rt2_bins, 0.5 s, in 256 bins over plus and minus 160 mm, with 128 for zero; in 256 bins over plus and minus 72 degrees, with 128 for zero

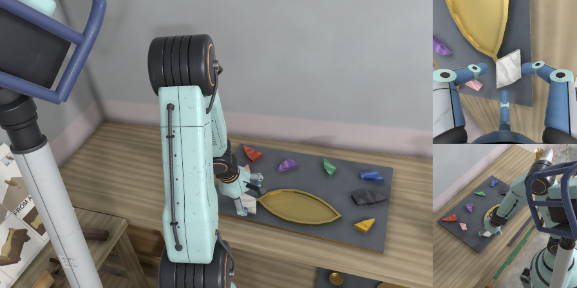R 368 -6 59, 33 -14 -93, -55 77 -31, 64, tips 0 -40 141, 35 20 142, -35 19 142. Base. Camera -402 -207 900, 74 25 -62, 22 -97 -13

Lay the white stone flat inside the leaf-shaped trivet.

0 123 132 124 130 130 136 140 128 128 128 128 128 128 128 128 128 128 128 128
